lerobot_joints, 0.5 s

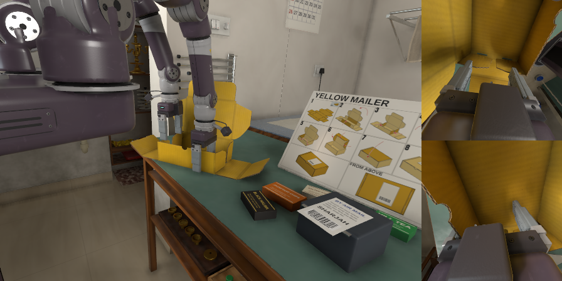R joints -18 55 27 80 0 17 -86, 453 -58 13, 3 1 -100, 97 25 3, 90. L joints -12 38 34 87 -2 20 -61, 447 111 85, 3 1 -100, -96 -26 -4, 85. Torso joints 740. Base. Camera -98 -565 328, 72 63 -30, 67 -75 4
{"right_j1.pos": -18.4, "right_j2.pos": 54.8, "right_j3.pos": 27.3, "right_j4.pos": 79.5, "right_j5.pos": -0.1, "right_j6.pos": 16.9, "right_j7.pos": -86.0, "right_grip.pos": 96, "left_j1.pos": -11.7, "left_j2.pos": 37.5, "left_j3.pos": 33.9, "left_j4.pos": 87.2, "left_j5.pos": -2.1, "left_j6.pos": 19.6, "left_j7.pos": -61.2, "left_grip.pos": 90, "t1.pos": 739.9, "forward.pos": 0.0, "left.pos": 0.0, "turn_left.pos": 0.0}

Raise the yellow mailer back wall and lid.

{"right_j1.pos": -18.4, "right_j2.pos": 57.3, "right_j3.pos": 26.6, "right_j4.pos": 77.4, "right_j5.pos": 0.8, "right_j6.pos": 18.5, "right_j7.pos": -86.8, "right_grip.pos": 95, "left_j1.pos": -12.1, "left_j2.pos": 39.8, "left_j3.pos": 34.0, "left_j4.pos": 85.9, "left_j5.pos": -0.4, "left_j6.pos": 20.0, "left_j7.pos": -62.4, "left_grip.pos": 95, "t1.pos": 737.9, "forward.pos": 0.0, "left.pos": 0.0, "turn_left.pos": 0.0}
